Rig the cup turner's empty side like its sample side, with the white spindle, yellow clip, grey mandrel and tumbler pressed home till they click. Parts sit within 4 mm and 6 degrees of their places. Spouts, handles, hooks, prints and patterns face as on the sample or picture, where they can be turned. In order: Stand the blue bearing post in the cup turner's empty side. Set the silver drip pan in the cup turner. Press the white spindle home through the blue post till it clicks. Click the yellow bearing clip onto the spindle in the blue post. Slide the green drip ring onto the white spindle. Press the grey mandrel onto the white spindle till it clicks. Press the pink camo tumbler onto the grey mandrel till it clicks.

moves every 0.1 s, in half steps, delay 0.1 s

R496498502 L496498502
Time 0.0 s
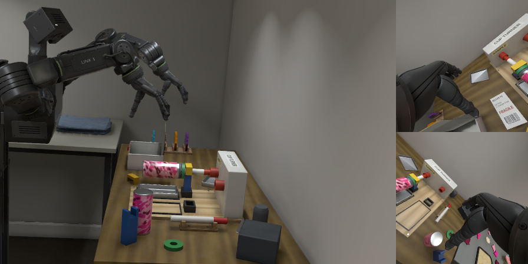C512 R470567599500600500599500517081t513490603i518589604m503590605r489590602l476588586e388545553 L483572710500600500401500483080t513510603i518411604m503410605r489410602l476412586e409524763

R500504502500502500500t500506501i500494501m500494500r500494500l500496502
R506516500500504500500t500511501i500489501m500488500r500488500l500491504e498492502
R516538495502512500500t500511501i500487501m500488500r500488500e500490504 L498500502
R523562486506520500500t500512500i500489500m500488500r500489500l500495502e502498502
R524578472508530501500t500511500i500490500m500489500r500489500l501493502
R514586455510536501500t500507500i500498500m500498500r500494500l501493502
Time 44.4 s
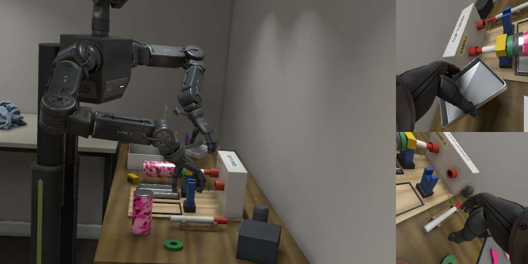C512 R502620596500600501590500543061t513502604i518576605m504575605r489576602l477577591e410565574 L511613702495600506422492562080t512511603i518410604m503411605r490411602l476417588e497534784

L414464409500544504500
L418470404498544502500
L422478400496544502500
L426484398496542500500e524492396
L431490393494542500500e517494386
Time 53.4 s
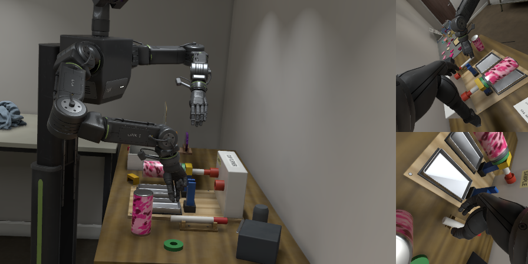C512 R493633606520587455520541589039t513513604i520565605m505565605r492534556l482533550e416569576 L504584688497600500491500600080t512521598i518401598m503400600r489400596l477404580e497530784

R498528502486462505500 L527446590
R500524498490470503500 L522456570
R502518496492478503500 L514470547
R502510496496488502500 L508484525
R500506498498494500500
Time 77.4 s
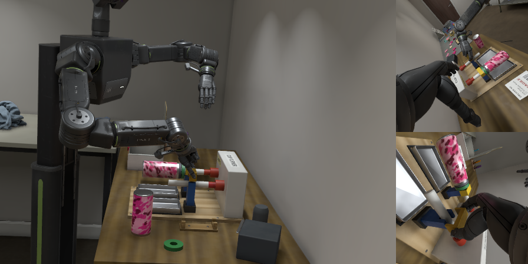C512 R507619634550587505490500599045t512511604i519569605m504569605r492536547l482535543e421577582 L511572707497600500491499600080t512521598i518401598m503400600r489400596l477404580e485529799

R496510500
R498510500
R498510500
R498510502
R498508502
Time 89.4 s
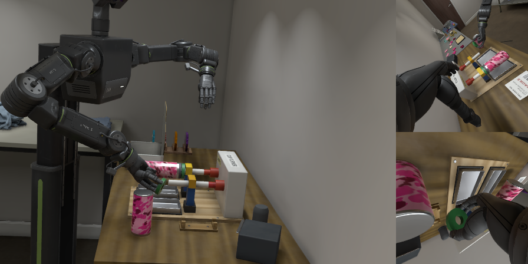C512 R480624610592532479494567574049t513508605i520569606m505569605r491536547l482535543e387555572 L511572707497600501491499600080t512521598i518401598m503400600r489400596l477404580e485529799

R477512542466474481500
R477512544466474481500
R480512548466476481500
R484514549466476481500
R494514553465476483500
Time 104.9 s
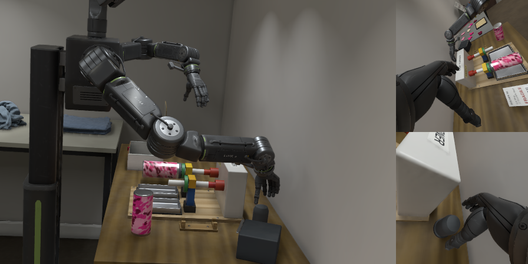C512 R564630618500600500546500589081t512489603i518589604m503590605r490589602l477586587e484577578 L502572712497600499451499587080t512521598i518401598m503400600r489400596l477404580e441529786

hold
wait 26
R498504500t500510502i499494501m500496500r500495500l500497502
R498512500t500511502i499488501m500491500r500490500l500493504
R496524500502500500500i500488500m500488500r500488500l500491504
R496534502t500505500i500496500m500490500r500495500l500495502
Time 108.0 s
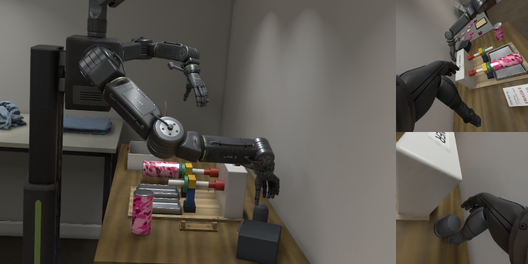C512 R564631618500600500546500589070t512498605i517579606m503583605r490582602l476583588e484577578 L502572712497600499451499587080t512521598i518401598m503400600r489400596l477404580e441529786

R496542502t500504500i500498500m500495500r500495500l500498501
R496544500t500501500i500498500m500500499l500498501
R496540500t500508501i500494500m500498500
R498534500t500502500i500499500m500499500l501500500
R498524500t500506500i500497500m500498500l501499500
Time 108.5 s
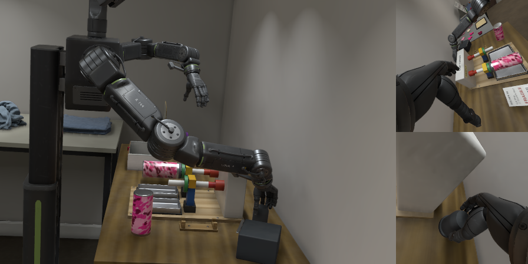C512 R564640618500600501546499589056t512505605i517573605m503576605r490576602l476578591e484580582 L502572712497600499451499587080t512521598i518401598m503400600r489400596l477404580e441529786

R498516500t500498499i500502500m500500501
Ri500502500m500500501
Rm500501500
Rm500500499
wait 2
Rt500507500i500495500m500495500r500494500l500491501
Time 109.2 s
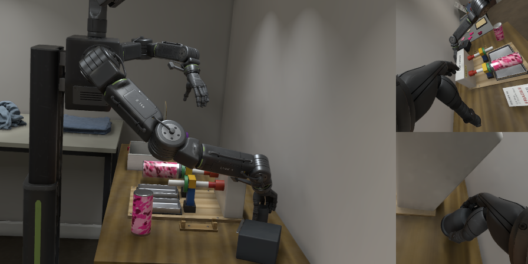C512 R564643618500600501546499589058t512504604i518575605m503575605r490576602l477577591e485581584 L502572712497600499451499587080t512521598i518401598m503400600r489400596l477404580e441529786

Rt500512500i500489500m500489500r500488500l500486501
Rt500513500i500488500m500488500r500488500l500487500
Rt500510500i500489500m500489500r500490500l500496500
Rt501517498i500494499m500498499r500499500l500502500
Rt503535490i500486497m500494498
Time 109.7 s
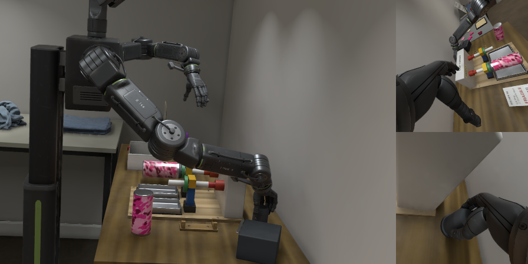C512 R564643618500600501546499589043t512510605i518565606m503566606r490561602l477563592e485581584 L502572712497600499451499587080t512521598i518401598m503400600r489400596l477404580e441529786

Rt505547480i499479494m501490496
Rt504543482i499476494m501487497r500494499
Rt504542481i499471492m501481495r500492498l500497500
hold
Rt504542481r501493499
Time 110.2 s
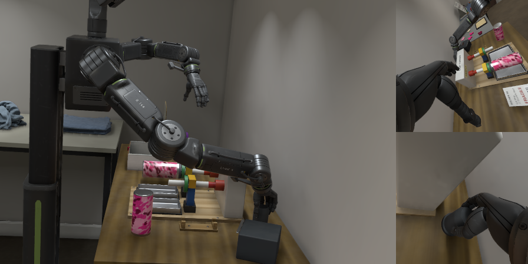C512 R564643618500600501546499589041t513515604i519567606m503569605r489563602l477564592e485581584 L502572712497600499451499587080t512521598i518401598m503400600r489400596l477404580e441529786

Rt504543480
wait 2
R498492500t503543481i498473493m501483496r501493499
R498482500
R498464498498498496500t503542482i498474493
R498446498497494492500t502541482i499474493m501484496
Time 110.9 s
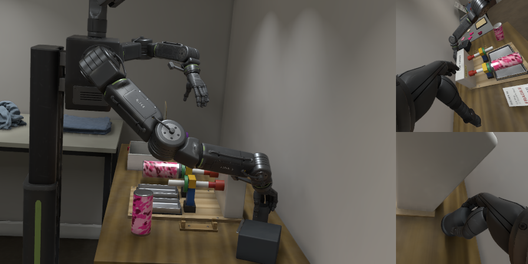C512 R564642618500600500546500589041t514514605i518567606m503569605r490562602l477562592e485581583 L502572712497600499451499587080t512521598i518401598m503400600r489400596l477404580e441529786

R500434496493486483500
R500430494490478475500t502540483i499475493e491482459
R500434494487474469500e489482459
R500440496487474469500e489482463
R498446496485474467500t501540483i499476494
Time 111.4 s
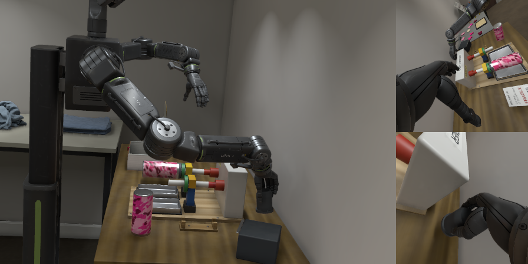C512 R565628617517598495534499594041t514514605i518567605m504568605r490562602l477562592e482578575 L502572712497600499451499587080t512521598i518401598m503400600r489400596l477404580e441529786

R496448494485474467500
R494450494483474469500
R494452494483474469500
R490456495481474469500
R488458495481474469500
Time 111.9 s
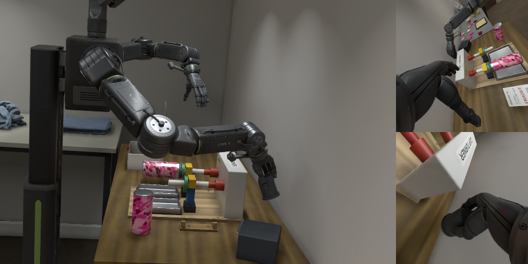C512 R565617616542590489515505599041t513514604i518566605m504568605r490562602l477562592e479574567 L502572712497600499451499587080t512521598i518401598m503400600r489400596l477404580e441529786

R486458495481476469500
R484458495481476469500
R480460496479476470500
R476462496479476470500
R472466496478476470500
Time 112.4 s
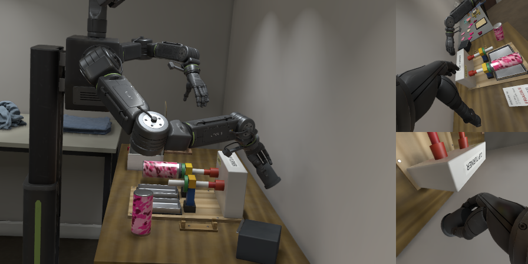C512 R563607615565575486499519598041t513514604i518566605m504568605r490562602l477562592e474571560 L502572712497600499451499587080t512521598i518401598m503400600r489400596l477404580e441529786

R468468497478478470500
R464472497478478470500
R460472497476478470500
R456478498476478472500
R454480498474478472500
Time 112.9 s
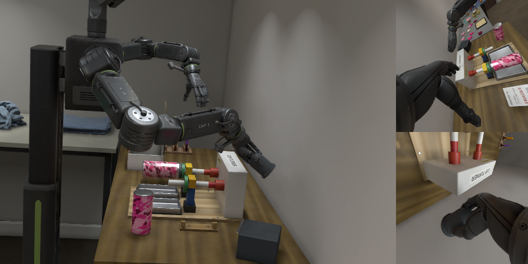C512 R556600614583555488489538592041t513514604i518566605m504568605r490562602l477562592e468567552 L502572712497600499451499587080t512521598i518401598m503400600r489400596l477404580e441529786

R450484498474480472500
R446486500474480472500
R442488501474480472500
R438490501474480472500
R442492501476482476500
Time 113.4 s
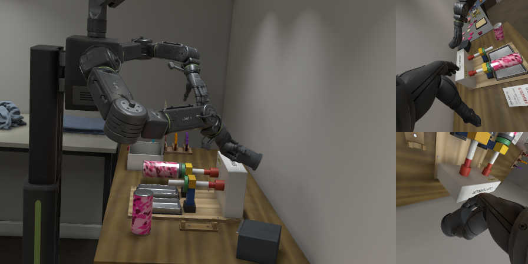C512 R545596614594533493486558580041t513514604i518566605m504568605r490562602l477562592e460561545 L502572712497600499451499587080t512521598i518401598m503400600r489400596l477404580e441529786

R448494502480486482500
R462496501487492487500
R476496502493496493500
hold
hold
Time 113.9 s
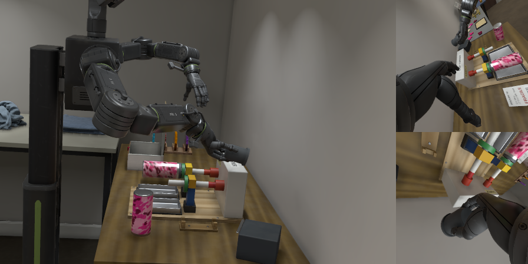C512 R536595614598521497487569571041t513514604i518566605m504568605r490562602l477562592e454556541 L502572712497600499451499587080t512521598i518401598m503400600r489400596l477404580e441529786

hold
hold
B494502500
B484506500
Rt501541483 B472510500
B462514501
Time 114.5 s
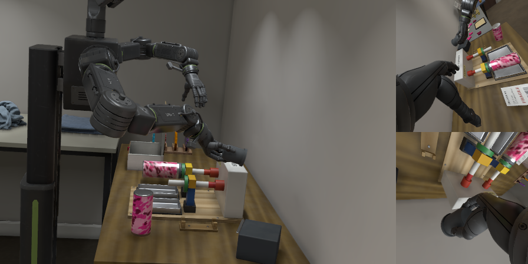C512 R533595614598521497487569571041t513514604i518566605m504568605r490562602l477562592e451556542 L499573712496600499451499587080t512521598i518401598m503400600r489400596l477404580e438529786

R486494503 B453517501
B446520501
R498500500498500500500 B441521501
B439522501
B439522501
